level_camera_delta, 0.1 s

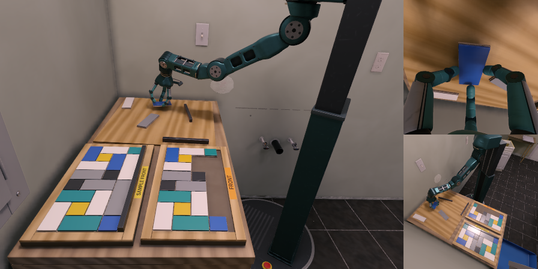R -202 507 1253, -25 96 -10, -12 -13 -98, 47, tips 0 -34 152, 31 18 152, -22 13 150. Base. Camera 565, 3 49 87, 100 -6 0

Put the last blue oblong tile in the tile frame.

R519483459499488500485t500506498i492495498m500499500 B500500500
